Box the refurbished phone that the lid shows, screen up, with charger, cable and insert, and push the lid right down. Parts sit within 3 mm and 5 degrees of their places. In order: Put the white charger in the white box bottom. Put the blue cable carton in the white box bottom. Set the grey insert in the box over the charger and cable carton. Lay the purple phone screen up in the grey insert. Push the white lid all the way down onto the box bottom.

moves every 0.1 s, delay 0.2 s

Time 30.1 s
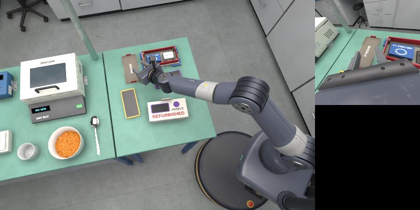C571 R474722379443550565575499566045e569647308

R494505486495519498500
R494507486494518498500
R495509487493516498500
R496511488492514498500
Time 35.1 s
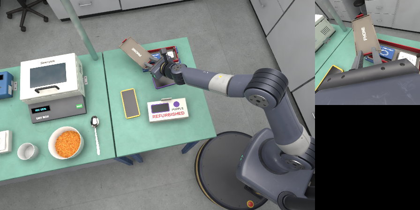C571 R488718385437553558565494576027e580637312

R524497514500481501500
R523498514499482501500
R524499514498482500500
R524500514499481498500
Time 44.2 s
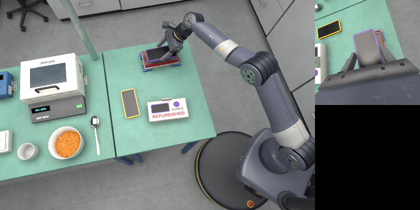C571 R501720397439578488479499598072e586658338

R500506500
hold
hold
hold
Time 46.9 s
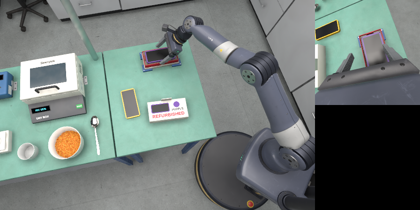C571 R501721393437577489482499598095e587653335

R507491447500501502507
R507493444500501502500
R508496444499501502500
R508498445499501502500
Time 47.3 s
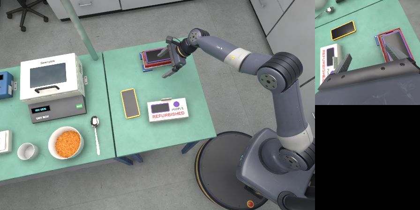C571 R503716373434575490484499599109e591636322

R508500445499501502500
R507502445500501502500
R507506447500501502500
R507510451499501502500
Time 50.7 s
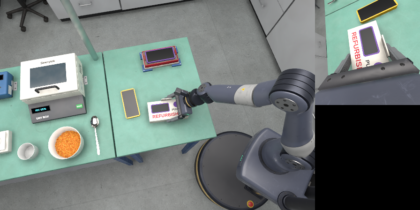C571 R509735326430571492488499599100e590626303

R501499500500500500497
hold
hold
R501499500500500501497
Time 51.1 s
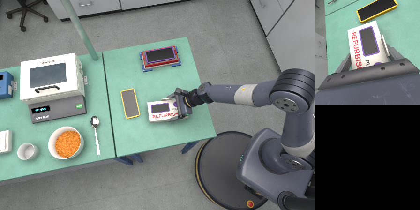C571 R509735326430571492488499599096e590626303

hold
R501500500500500500500
hold
hold
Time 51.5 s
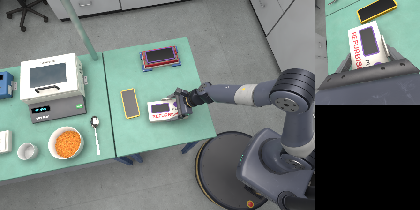C571 R509735326429570492488499599095e590626303

R500493500
R500486502
R500481511
R499479521
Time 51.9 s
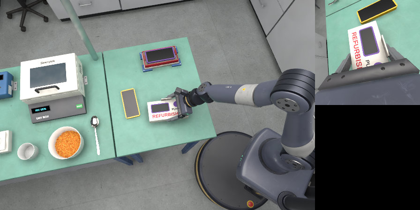C571 R509733326430570492488499599095e590625303

R497478534500499500500
R496480542
R496484548500499500500
R496486549500498500500
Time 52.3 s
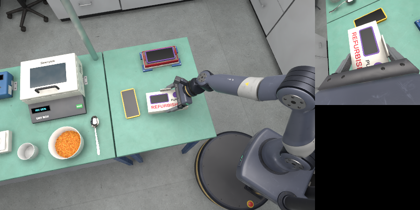C571 R507725337430570491487499599095e594624304

R496488551
R495490550500499500500
R495491550
R495493550500499501500
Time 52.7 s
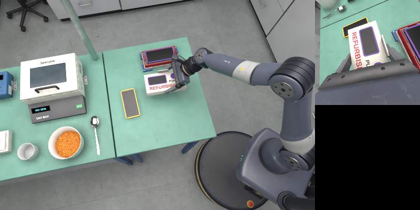C571 R505720356430571490485499599095e594629314

R495495549
R495497549501499500500
R496500547501499500500
R496503542500499501500
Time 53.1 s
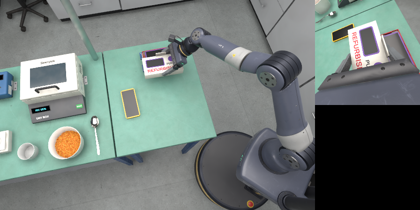C571 R502717380430571488483499599095e591639326

R497506534500499501500
R498509527
R498510516
R499511507
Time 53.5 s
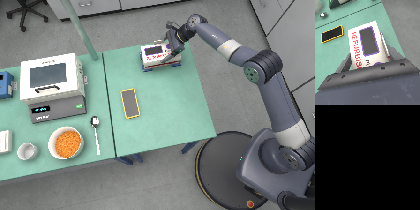C571 R501718396430571487481500598095e589655337

R500506501
R501502500
hold
hold
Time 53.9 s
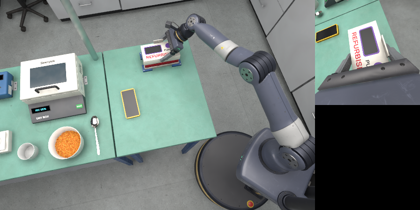C571 R500723400430570487481499598095e587661341

hold
R501500499
R501503500
R500504500
R500505499
R501505499
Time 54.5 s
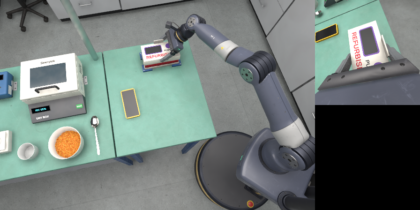C571 R500724401430570487481499598095e587662341

R501506499
R501509499
R501512499
R501514499
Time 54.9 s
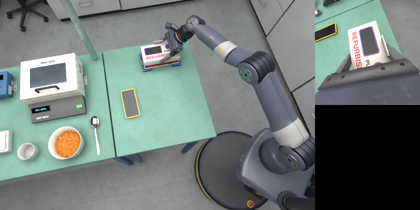C571 R500725401430570487481499598096e587663341

R500508499
R501505499
R501503499
hold
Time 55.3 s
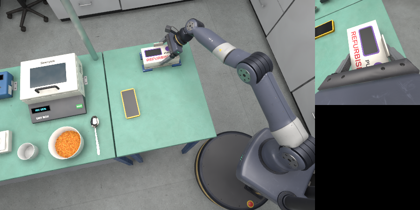C571 R500730401430570487481499598096e587664342

hold
R501501500499500500514
hold
R501500499
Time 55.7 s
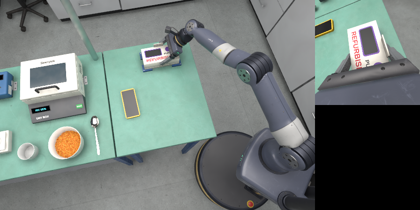C571 R500731401430570488481498598096e587664342

hold
R501495499
R501489500
R501481500
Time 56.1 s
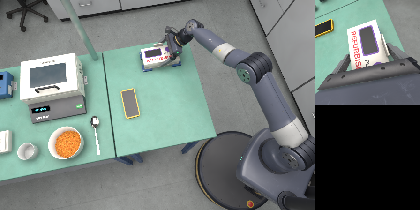C571 R500731401430570487481499598110e587665342

R502473500
R506469501
R511467502
R516468502
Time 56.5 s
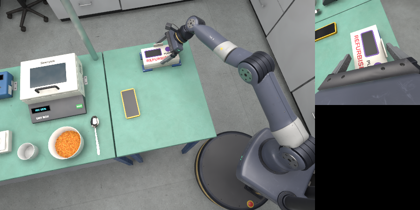C571 R500726401430570487481499598110e587662341

R519471502
R517476502
R513483502
R508490501
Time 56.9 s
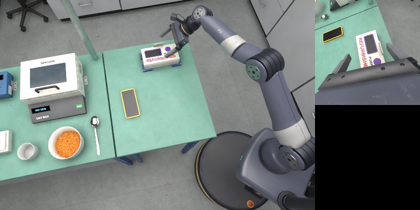C571 R506711402430570487481499598110e592654339

hold
hold
hold
R501499499
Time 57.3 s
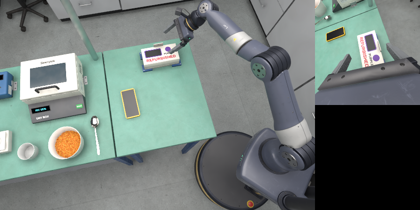C571 R510706403430570487481499598110e594652339

hold
hold
hold
hold
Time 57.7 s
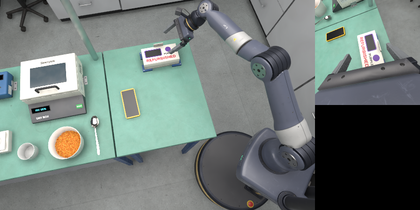C571 R510706403430570487481499598110e594652339

hold
hold
hold
hold
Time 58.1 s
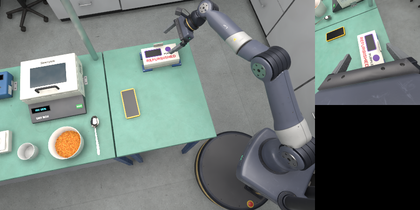C571 R510706403430570487481499598110e594652339

done
